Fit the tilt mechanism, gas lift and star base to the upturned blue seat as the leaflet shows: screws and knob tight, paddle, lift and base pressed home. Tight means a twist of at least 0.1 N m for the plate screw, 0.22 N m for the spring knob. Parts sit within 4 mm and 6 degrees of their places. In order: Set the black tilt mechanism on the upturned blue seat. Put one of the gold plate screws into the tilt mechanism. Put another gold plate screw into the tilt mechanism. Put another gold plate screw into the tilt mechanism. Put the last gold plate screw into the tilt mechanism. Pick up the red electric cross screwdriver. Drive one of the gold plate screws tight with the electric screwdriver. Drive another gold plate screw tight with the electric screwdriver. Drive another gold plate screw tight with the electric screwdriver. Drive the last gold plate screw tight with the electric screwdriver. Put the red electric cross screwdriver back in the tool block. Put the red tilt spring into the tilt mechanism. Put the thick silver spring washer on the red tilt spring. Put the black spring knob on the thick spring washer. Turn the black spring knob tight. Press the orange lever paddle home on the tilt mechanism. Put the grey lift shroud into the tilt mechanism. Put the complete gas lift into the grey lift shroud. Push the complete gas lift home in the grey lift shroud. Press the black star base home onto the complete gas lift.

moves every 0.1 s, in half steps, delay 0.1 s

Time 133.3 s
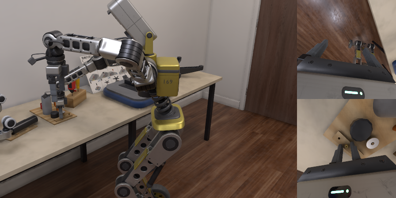C522 R364709688501600500471500596024e425625712 L410610532500600500498500600110e480562515

R498498499500500500476
hold
R500500500
hold
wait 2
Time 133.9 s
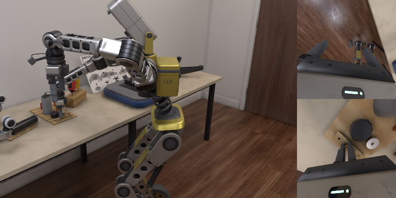C522 R364709687501600500471500596009e425625712 L410610532500600500498500600110e480562515

R500486500
R503472503
R520464520500502500500e511466542
R540464540500504500500
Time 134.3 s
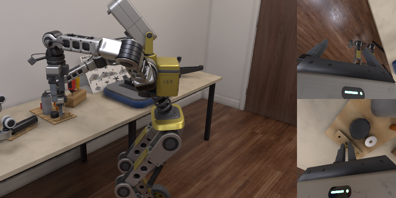C522 R366704689500600500471500596009e426621717 L410611532500600500498500600110e480562515

R556466557500506500500
R567472569500508500500
R572476576498508499500
R573478574500508497500
